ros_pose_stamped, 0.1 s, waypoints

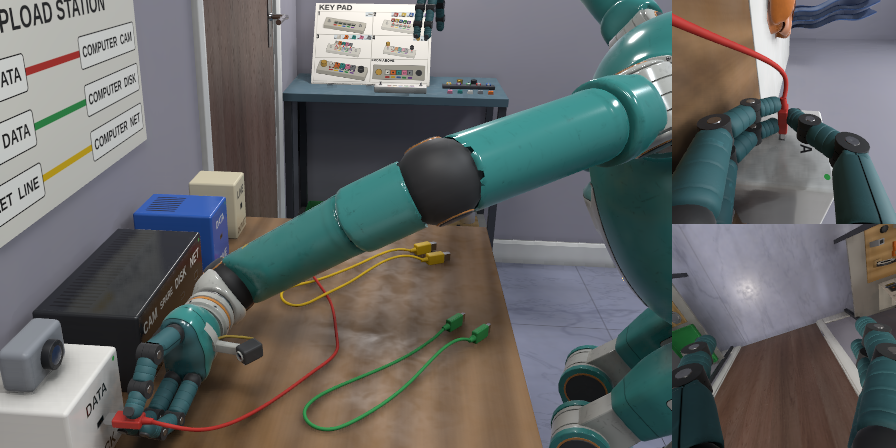R 527 -341 299, 0 0 -100, 0 100 0, 126, tips 0 -75 146, 12 74 147, -12 74 147. L 500 755 53, -15 99 -9, 2 9 100, 3, tips 0 9 145, 12 -10 146, -12 -10 146. Base. Camera 116 1188 474, 36 -85 -38, -92 -39 1
right_pose: {position: {x: 0.5274, y: -0.3415, z: 0.2991}, orientation: {x: 0.000, y: -1.000, z: 0.000, w: 0.000}}
right_gripper: {position: 0.1261}
right_thumb: {thumb_x: 0.0000, thumb_y: -0.0749, thumb_z: 0.1456}
right_index: {index_x: 0.0115, index_y: 0.0736, index_z: 0.1467}
right_middle: {middle_x: -0.0115, middle_y: 0.0736, middle_z: 0.1467}
left_pose: {position: {x: 0.5001, y: 0.7554, z: 0.0531}, orientation: {x: 0.041, y: -0.737, z: -0.672, w: 0.063}}
left_gripper: {position: 0.0026}
left_thumb: {thumb_x: 0.0000, thumb_y: 0.0095, thumb_z: 0.1449}
left_index: {index_x: 0.0115, index_y: -0.0102, index_z: 0.1459}
left_middle: {middle_x: -0.0115, middle_y: -0.0102, middle_z: 0.1462}
base: {forward: 0.0000, left: 0.0000, turn_left: 0.000}

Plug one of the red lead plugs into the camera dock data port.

right_pose: {position: {x: 0.5274, y: -0.3414, z: 0.2991}, orientation: {x: 0.000, y: -1.000, z: 0.000, w: 0.000}}
left_pose: {position: {x: 0.5013, y: 0.7570, z: 0.0532}, orientation: {x: 0.041, y: -0.739, z: -0.669, w: 0.060}}
left_gripper: {position: 0.0000}
left_thumb: {thumb_x: 0.0000, thumb_y: -0.0116, thumb_z: 0.1338}
left_index: {index_x: 0.0115, index_y: 0.0077, index_z: 0.1371}
left_middle: {middle_x: -0.0115, middle_y: 0.0080, middle_z: 0.1376}
base: {forward: 0.0002, left: -0.0005, turn_left: 0.000}
